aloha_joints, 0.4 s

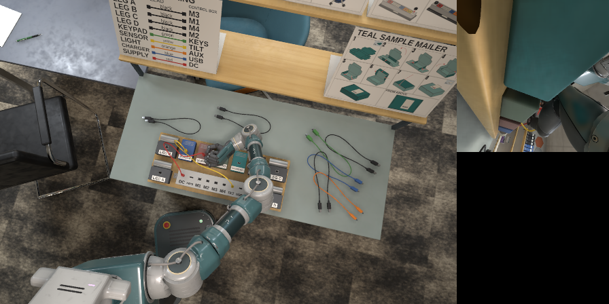R joints 50 49 -90 48 -20 101 -30, 441 -227 931, 27 93 -26, -95 31 11, 3, tips 14 34 105, 19 59 109, 7 45 62, -10 44 56, -22 42 51. Torso joints 848. Base. Camera 237 -317 2155, 16 -1 -99, -12 -99 -1
[0.872, 0.849, -1.573, 0.830, -0.356, 1.763, -0.518, 0.03, 0.014, 0.034, 0.105, 0.019, 0.059, 0.109, 0.007, 0.045, 0.062, -0.010, 0.044, 0.056, -0.022, 0.042, 0.051, 0.848, 0.000, 0.000, 0.000]

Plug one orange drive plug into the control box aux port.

[0.959, 1.014, -1.616, 0.983, -0.463, 1.707, -0.372, 0.12, 0.017, 0.028, 0.106, 0.017, 0.067, 0.108, 0.006, 0.043, 0.072, -0.010, 0.041, 0.061, -0.022, 0.040, 0.056, 0.848, 0.000, 0.000, 0.000]
